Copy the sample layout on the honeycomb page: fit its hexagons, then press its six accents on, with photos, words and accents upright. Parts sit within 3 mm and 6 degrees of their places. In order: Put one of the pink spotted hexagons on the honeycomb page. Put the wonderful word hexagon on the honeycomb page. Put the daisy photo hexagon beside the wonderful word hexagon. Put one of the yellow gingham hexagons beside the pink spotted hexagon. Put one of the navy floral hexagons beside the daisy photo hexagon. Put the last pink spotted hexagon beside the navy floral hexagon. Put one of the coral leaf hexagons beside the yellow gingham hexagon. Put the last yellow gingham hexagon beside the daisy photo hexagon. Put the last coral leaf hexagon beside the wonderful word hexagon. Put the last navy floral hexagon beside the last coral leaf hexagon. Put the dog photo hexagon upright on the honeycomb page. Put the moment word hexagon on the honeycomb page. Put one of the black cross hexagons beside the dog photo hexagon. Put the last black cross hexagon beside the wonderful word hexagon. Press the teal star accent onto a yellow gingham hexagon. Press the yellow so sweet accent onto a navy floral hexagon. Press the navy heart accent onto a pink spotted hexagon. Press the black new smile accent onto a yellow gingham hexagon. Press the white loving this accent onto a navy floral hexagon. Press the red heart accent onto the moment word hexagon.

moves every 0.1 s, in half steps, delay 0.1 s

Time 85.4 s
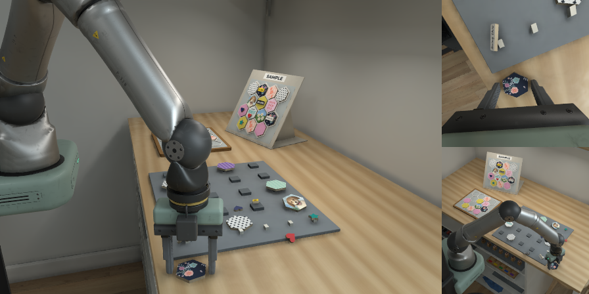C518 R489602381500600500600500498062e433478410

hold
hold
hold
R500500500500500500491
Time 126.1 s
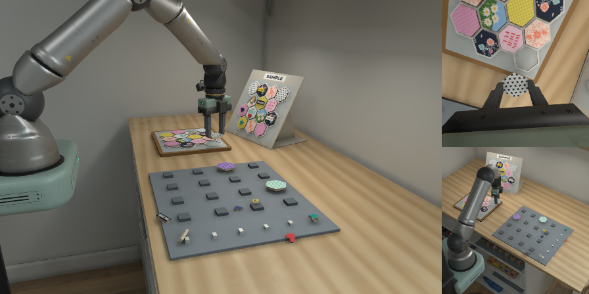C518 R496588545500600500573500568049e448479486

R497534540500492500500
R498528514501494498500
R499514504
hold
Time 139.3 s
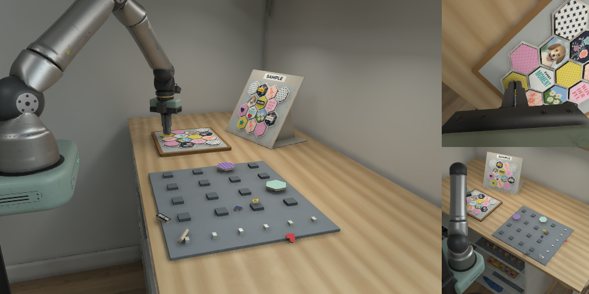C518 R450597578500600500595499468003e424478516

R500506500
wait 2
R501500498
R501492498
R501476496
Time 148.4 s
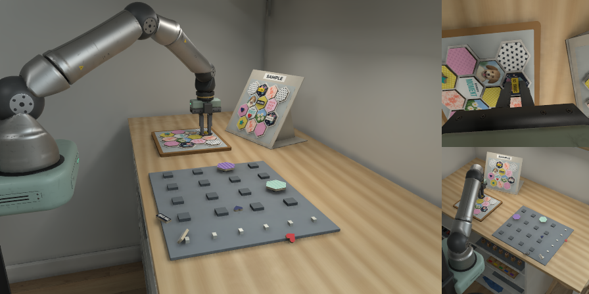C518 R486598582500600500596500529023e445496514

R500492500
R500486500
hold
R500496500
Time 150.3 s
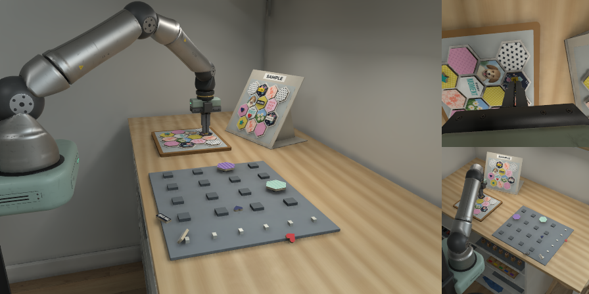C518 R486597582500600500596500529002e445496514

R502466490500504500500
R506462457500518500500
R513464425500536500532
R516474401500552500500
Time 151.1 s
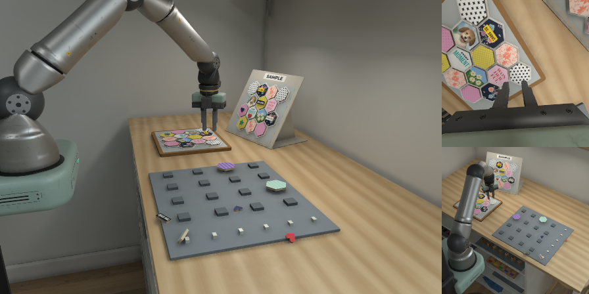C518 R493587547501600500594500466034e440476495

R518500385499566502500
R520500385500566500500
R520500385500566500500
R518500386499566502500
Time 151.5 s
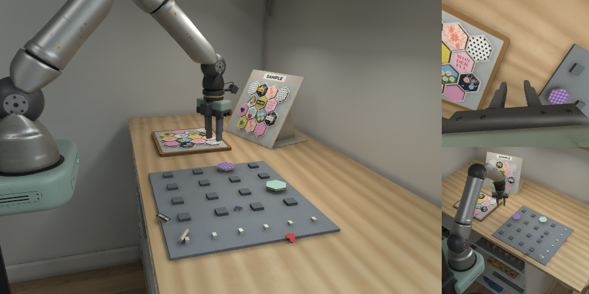C518 R496587525500600501569500428034e438471488

R518500385499566502500
R520500385498566499500
R520500385498566499500
R518500386500564500500
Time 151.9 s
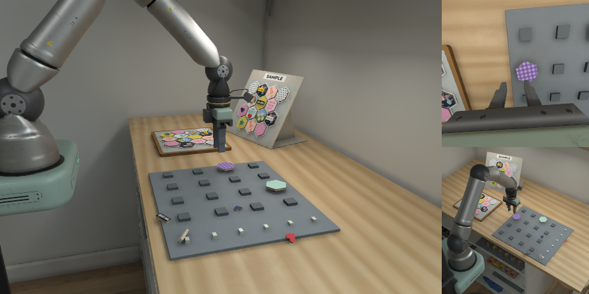C518 R501587499500600500524500403034e437467480

R520500385500564500500
R520500385500566500500
R520500385500566500500
R518500386500566500500
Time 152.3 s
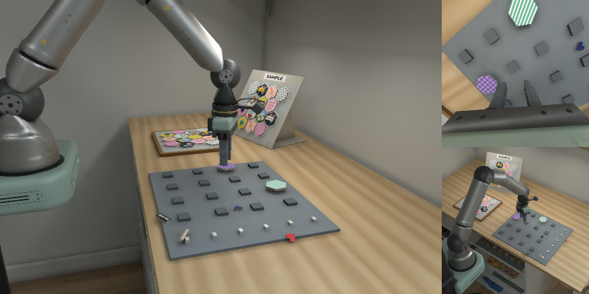C518 R505587473500600501473501404034e438467473

R518500386499566502500
R520504387499566502500
R520510392498564499500
R516520407498564499500
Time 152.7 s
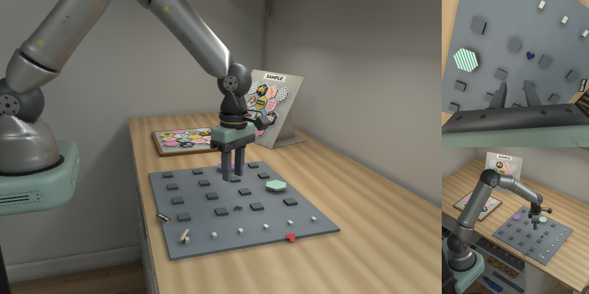C518 R510588447500600500429500430034e443469466

R511526431500562500500
R506528459500548500500
R502526484498530499500
R501516496498514499500
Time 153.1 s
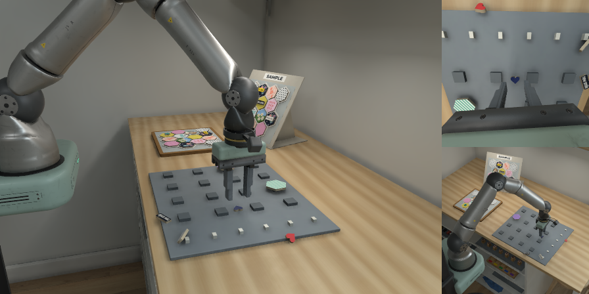C518 R512593434500600500407500464034e449475462

hold
hold
hold
R502510501
R502522501
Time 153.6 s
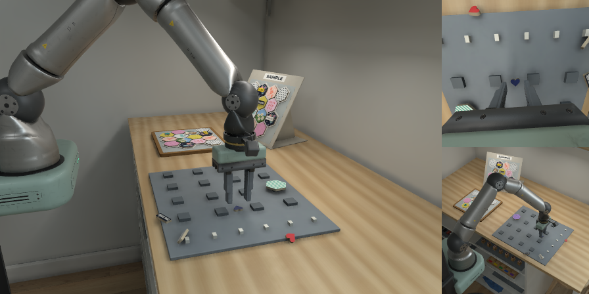C518 R512595434500600500405500468034e450476463

R500524500
R500518500
R500512500
R500508500
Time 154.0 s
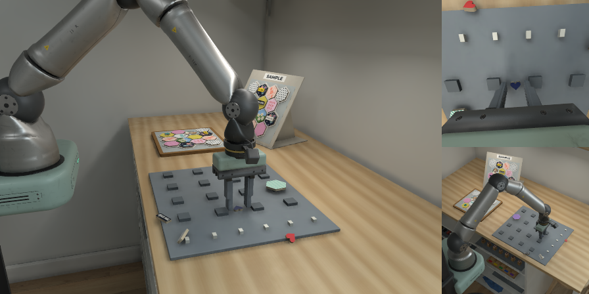C518 R512599434500600500405500467034e452478462

hold
hold
R500500500500500500489
hold
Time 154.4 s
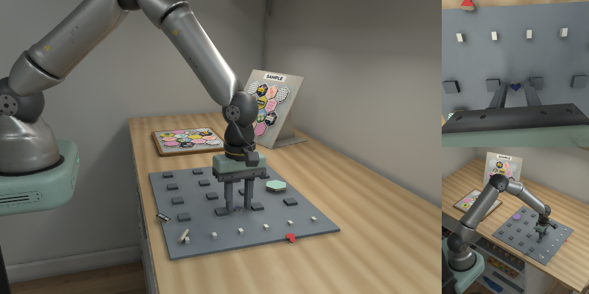C518 R512600434500600500405500467034e453479462

hold
hold
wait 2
R500500500500500500490
hold
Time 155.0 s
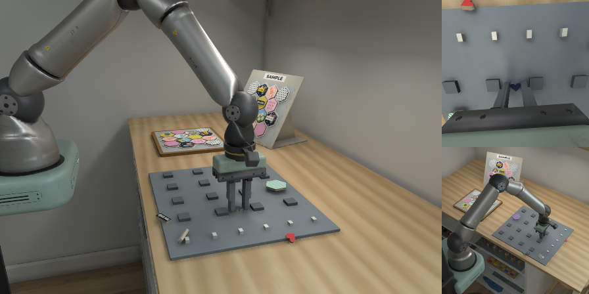C518 R512600434500600500405500467023e453479462

hold
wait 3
R500480500
R497460507500498500500
R487446538500490500500
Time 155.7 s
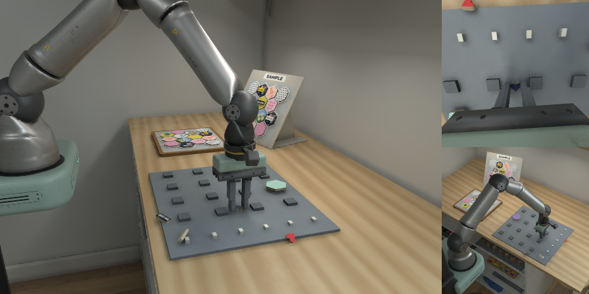C518 R512598434500600500405500467021e452478462

R477446573500482500500
R467462599500474500500
R461482614500470500500
R460494620500468500500
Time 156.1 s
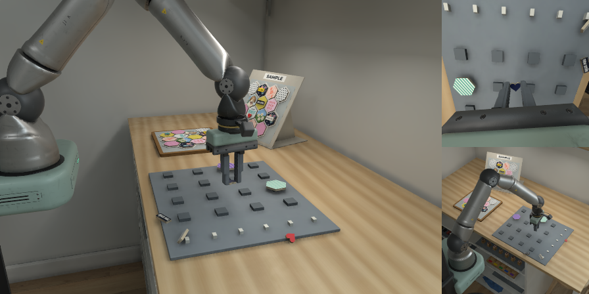C518 R507588449501600500411500455021e442469469

R460498620500468500500
R460500620502468501500
R460500620501466503500
R460500620499468502500
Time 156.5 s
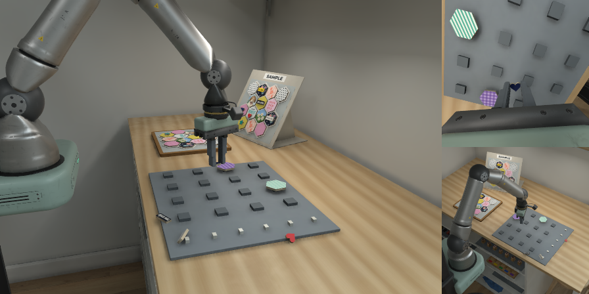C518 R498587476501600500424501434021e434464478

R460500622500468500500
R460500620500468500500
R460500620500468500500
R460500620502466501500
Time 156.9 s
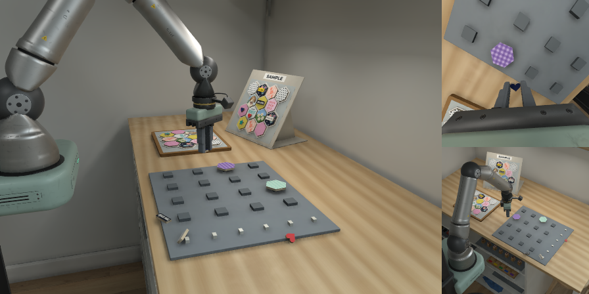C518 R489587503500600499443500418021e428463488

R460500620502466501500
R460500620500468500500
R460500620500468500500
R460500620503468499500
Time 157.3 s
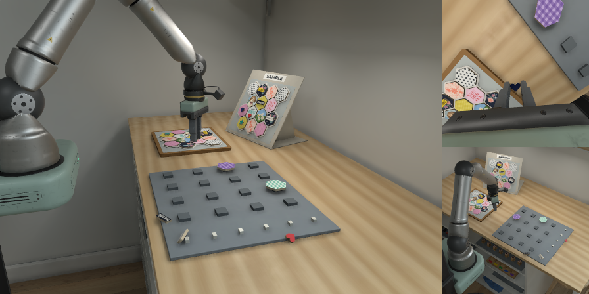C518 R479587533500600499469500405021e423466500

R460502620501468498500
R460500620500468500500e484528556
R460500620500468500500
R460502620500466500500
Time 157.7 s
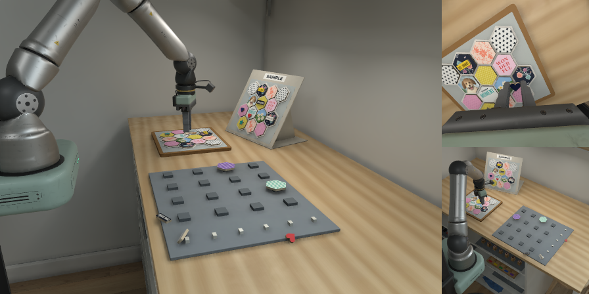C518 R471587557500600500491500400021e420470509

R462508616500466500500
R468518601502468501500
R474526580502470501500
R485530548501476498500
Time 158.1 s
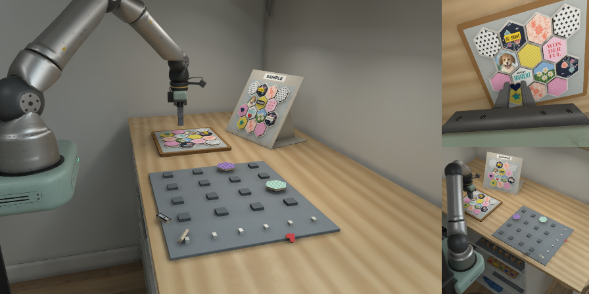C518 R462589582500600500517500401021e419479521

R494530519501486498500
R498518506502494501500
R500506500
hold
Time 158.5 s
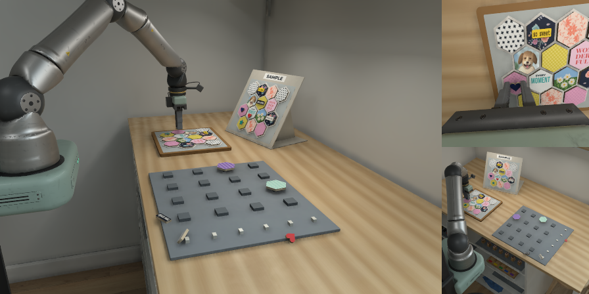C518 R460595588500600500529500404021e420485525

hold
R500506500
R500512500
R500512500
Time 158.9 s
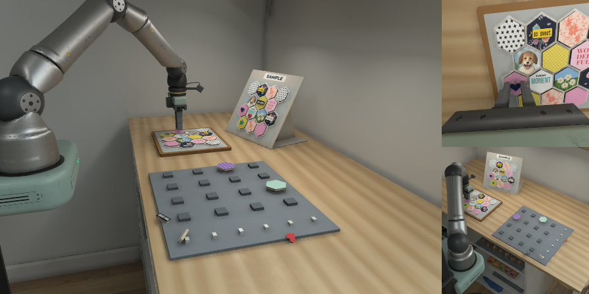C518 R460595588500600500529500404021e420485525

R500510500
R500508500
hold
hold
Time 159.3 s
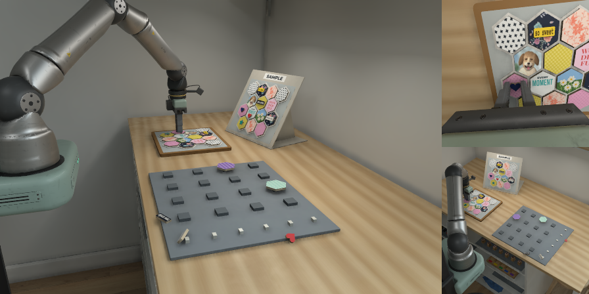C518 R460598588500600500529500404021e421486526

R500502500500500500510
R500502500500500500507
hold
hold
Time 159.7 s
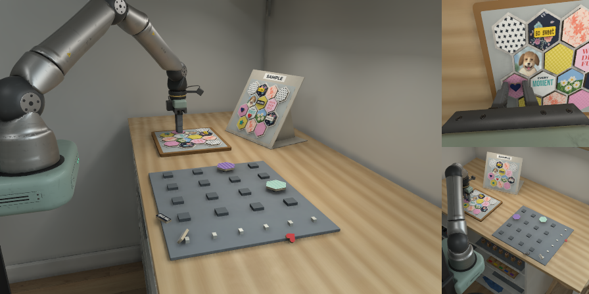C518 R460598588500600500529500404028e421486526

R500498500
R500492500
R500486500
R496490499
R494496498
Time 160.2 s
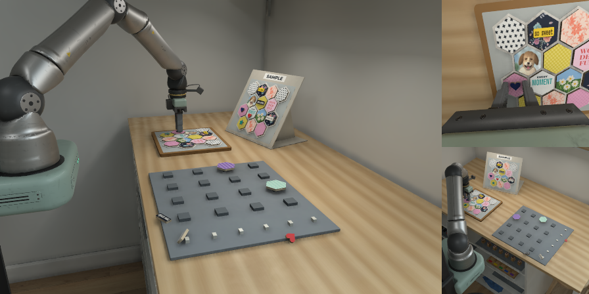C518 R460596588500600500529500404028e420485525

hold
R498500499
R497500501499500502479
R499500502
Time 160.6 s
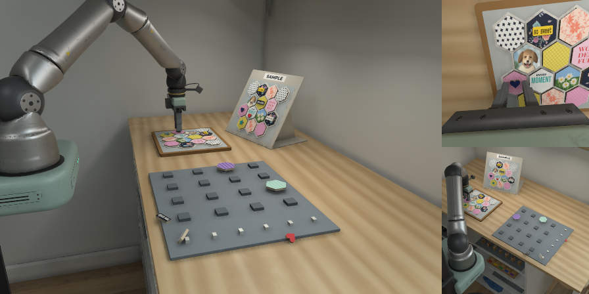C518 R459596588500600500529500404028e420485525

hold
hold
hold
R500504500
R500508500
